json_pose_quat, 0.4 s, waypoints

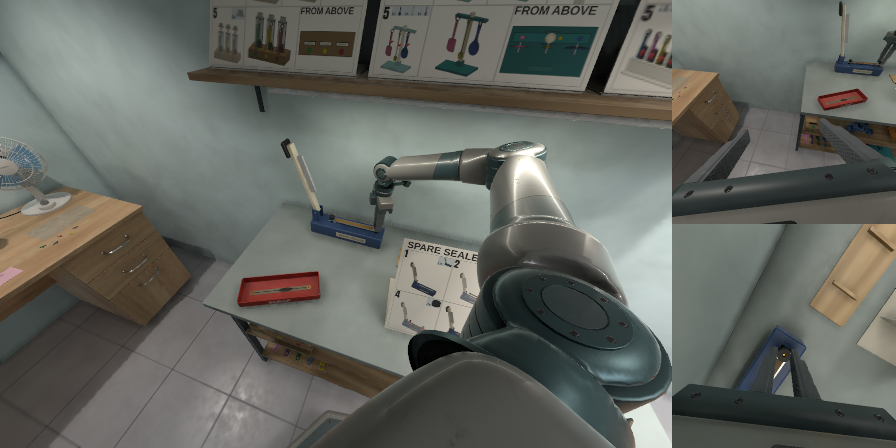R 557 -579 99, -1 0 -100, -85 53 0, 24. L 535 384 343, 57 -52 -64, -62 -78 9, 128. Base. Head -36 43. Camera 121 -49 732, 59 -43 -68, -59 -81 0
{"right": {"position": [0.557, -0.579, 0.099], "rotation": [0.003, 0.487, -0.873, 0.000], "gripper": 0.024}, "left": {"position": [0.535, 0.384, 0.343], "rotation": [0.177, 0.860, -0.278, 0.389], "gripper": 0.128}, "base": [0.000, 0.000, 0.000], "head": [-0.629, 0.751]}

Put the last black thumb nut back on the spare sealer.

{"right": {"position": [0.558, -0.579, 0.098], "rotation": [0.001, -0.028, -1.000, 0.002], "gripper": 0.014}, "left": {"rotation": [0.176, 0.860, -0.278, 0.389]}}
